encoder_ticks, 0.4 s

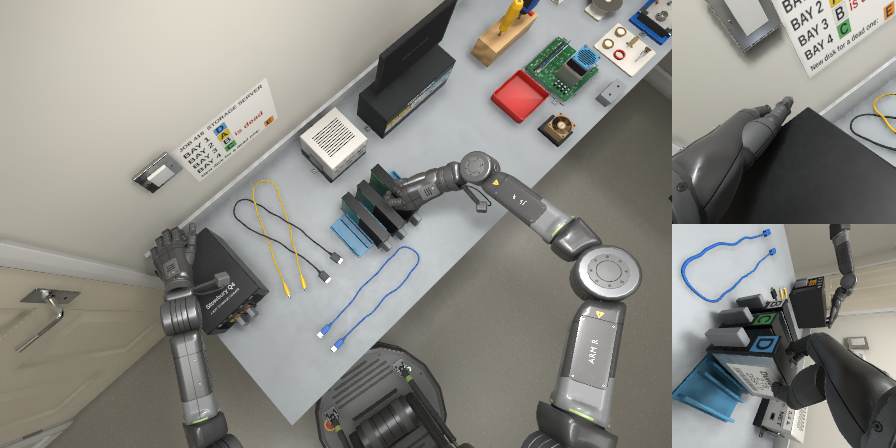R joints 97 55 -119 64 -20 52 44, 592 -354 118, 59 11 -80, -16 99 1, 22, tips 17 32 124, 24 69 125, 7 69 125, -10 42 57, -22 41 52. L joints 60 16 -39 54 28 -46 25, 743 164 107, 30 -14 -94, -95 1 -30, 0, tips 65 -96 80, 23 -80 105, 5 -84 111, -13 -78 106, -32 -69 91. Torso joints 339. Base. Camera 420 -53 1069, 19 -12 -97, -54 -84 0
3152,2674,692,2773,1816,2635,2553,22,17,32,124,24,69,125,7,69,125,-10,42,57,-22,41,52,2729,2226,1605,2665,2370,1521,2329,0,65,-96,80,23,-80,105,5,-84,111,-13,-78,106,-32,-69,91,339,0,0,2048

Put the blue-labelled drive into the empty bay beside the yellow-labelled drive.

3319,2712,641,2874,1751,2651,2685,6,16,58,114,22,55,121,6,57,121,-10,44,56,-21,41,51,2715,2257,1615,2684,2396,1522,2306,0,65,-96,79,23,-80,105,5,-84,111,-13,-78,106,-32,-68,91,341,0,0,2048
